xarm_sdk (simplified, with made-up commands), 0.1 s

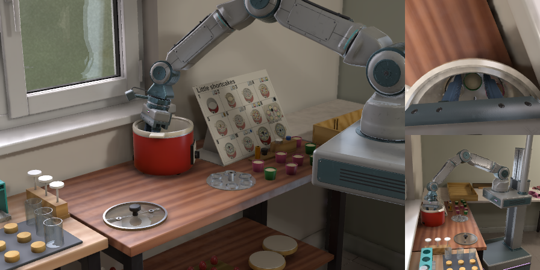R 719 132 750, 14 23 -96, 84 -54 -1, 42. Base. Camera -368 1485 1343, 53 -79 -31, -83 -55 -1
arm.set_servo_cartesian([718.8, 132.3, 749.7, -179.3, -15.7, 57.2])
arm.set_gripper_position(324)
base.move(0.0, 0.0, 0.0)

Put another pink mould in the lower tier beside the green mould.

arm.set_servo_cartesian([718.9, 132.4, 780.5, -179.4, -15.7, 57.2])
